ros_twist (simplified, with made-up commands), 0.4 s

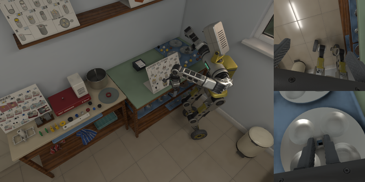R 4 -689 836, 32 -63 -71, -89 -46 0, 18. L 490 231 1166, 0 0 -100, 0 -100 0, 110. Base. Camera 839 1038 2154, -6 -64 -76, -99 12 -3

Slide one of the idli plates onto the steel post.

right_twist: {linear: {x: 0.014, y: 0.006, z: 0.055}, angular: {x: 0.00, y: 0.00, z: 0.04}}
right_gripper: {position: 0.000}
left_twist: {linear: {x: 0.000, y: 0.000, z: 0.000}, angular: {x: 0.00, y: 0.00, z: 0.00}}
left_gripper: {position: 0.110}
cmd_vel: {linear: {x: 0.000, y: 0.000}, angular: {z: 0.000}}
